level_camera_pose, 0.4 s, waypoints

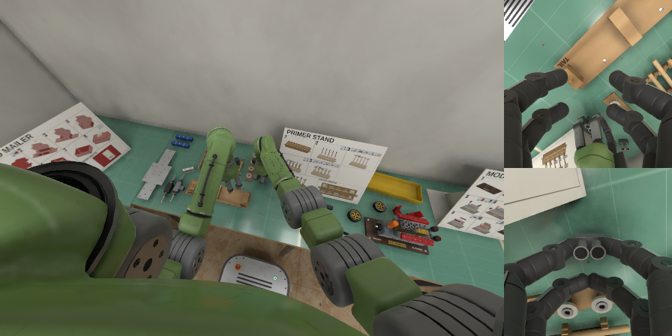R 50 817 443, 0 100 0, -45 0 -90, 19, tips 18 -16 146, 18 19 146, -18 5 143, -18 -6 142. L -88 661 336, 0 100 0, -50 0 86, 37, tips 18 26 146, 18 -27 147, -18 -27 147, -18 27 146. Base. Camera 851, 0 85 52, 100 0 0
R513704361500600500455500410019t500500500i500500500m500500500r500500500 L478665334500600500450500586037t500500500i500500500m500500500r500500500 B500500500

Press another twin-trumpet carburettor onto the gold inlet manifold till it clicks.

R518691352500600500455500410004t500517493i500475489m500489494r500511494 Lr500499500
